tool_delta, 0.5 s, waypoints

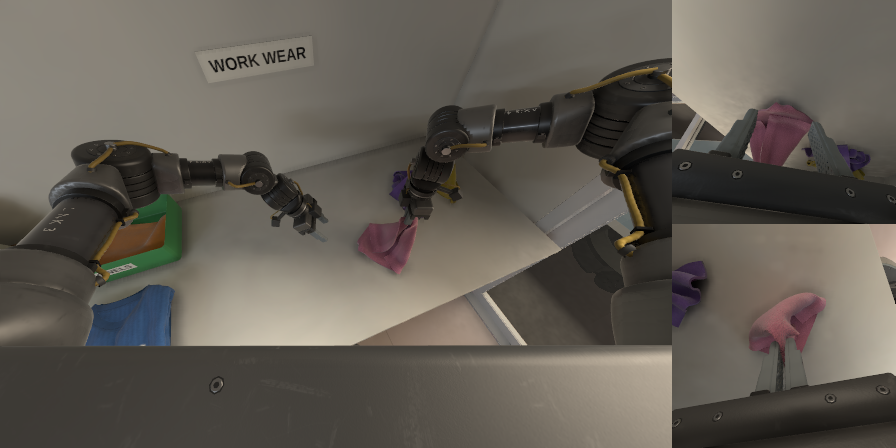R 215 548 388, 0 100 0, 0 0 -100, 5. L -40 612 392, 52 86 0, 0 0 100, 61. Base. Head 0 56. Camera 746, 0 83 56, 100 0 0

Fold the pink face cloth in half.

R480500460500500500499 L503498493500484500500 B500500500
